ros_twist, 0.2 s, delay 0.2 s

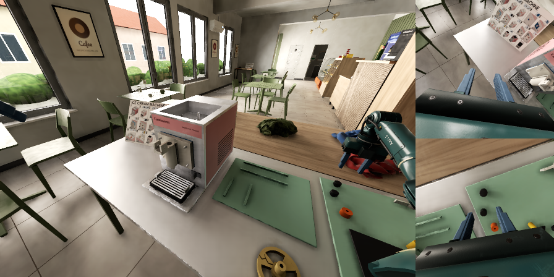R 422 -686 139, 0 0 -100, -71 -70 0, 50. L 510 380 413, 64 0 -77, 0 -100 0, 43. Base. Camera 117 -19 530, 85 -18 -50, -20 -98 0

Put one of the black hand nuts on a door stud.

right_twist: {linear: {x: 0.000, y: 0.000, z: 0.000}, angular: {x: 0.00, y: 0.00, z: 0.00}}
right_gripper: {position: 0.050}
left_twist: {linear: {x: 0.000, y: 0.000, z: 0.000}, angular: {x: 0.00, y: 0.00, z: 0.00}}
left_gripper: {position: 0.043}
cmd_vel: {linear: {x: -0.021, y: -0.067}, angular: {z: 0.10}}
